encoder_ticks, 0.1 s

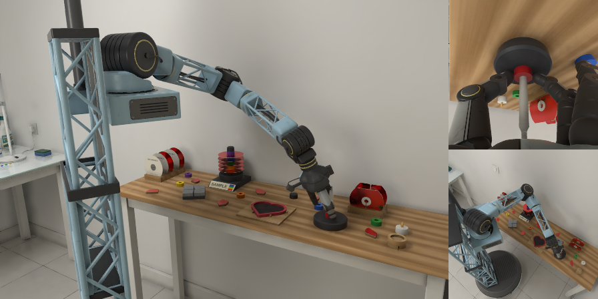R joints -34 102 -63 114 138 63 -160, 654 -235 854, 39 -15 -91, 44 90 4, 34, tips 0 -30 176, 30 100 174, 0 28 178, -30 100 174. Torso joints 755. Camera -195 -1181 1403, 42 87 -25, 90 -44 -3
1666,3211,1331,3342,3623,2765,223,34,0,-30,176,30,100,174,0,28,178,-30,100,174,755

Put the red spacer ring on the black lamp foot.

1667,3212,1331,3342,3623,2765,223,39,0,-32,176,30,100,174,0,29,178,-30,100,174,755
